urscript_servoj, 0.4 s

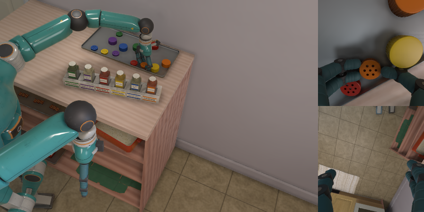R joints 158 72 -104 80 -56 105 129, 509 -252 1150, 0 0 -100, 0 100 0, 126, tips 0 -75 146, 12 74 147, -12 74 147. L joints 113 75 -93 51 -71 84 -59, 615 486 885, 1 -1 -100, 53 -85 2, 32, tips 0 25 129, 12 -24 130, -12 -24 130. Torso joints 384. Base. Camera 666 -685 1947, 3 65 -76, 100 5 8
servoj([2.7494, 1.2514, -1.8219, 1.3909, -0.9776, 1.8330, 2.2447]) # right
rq_move(0) # right
set_thumb([0.000, -0.075, 0.146]) # right
set_index([0.012, 0.074, 0.147]) # right
set_middle([-0.012, 0.074, 0.147]) # right
servoj([1.9639, 1.3104, -1.6238, 0.8939, -1.2455, 1.4679, -1.0248]) # left
rq_move(191) # left
set_thumb([0.000, 0.025, 0.129]) # left
set_index([0.012, -0.024, 0.130]) # left
set_middle([-0.012, -0.024, 0.130]) # left
set_torso([0.384])
set_base([0.000, 0.000, 0.0000])

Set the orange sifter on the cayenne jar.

servoj([2.7499, 1.2502, -1.8218, 1.3892, -0.9775, 1.8336, 2.2443]) # right
servoj([1.9627, 1.3047, -1.6294, 0.8941, -1.2526, 1.4705, -1.0222]) # left
rq_move(225) # left
set_thumb([0.000, 0.016, 0.126]) # left
set_index([0.012, -0.014, 0.127]) # left
set_middle([-0.012, -0.014, 0.128]) # left
set_base([0.000, 0.000, 0.0002])
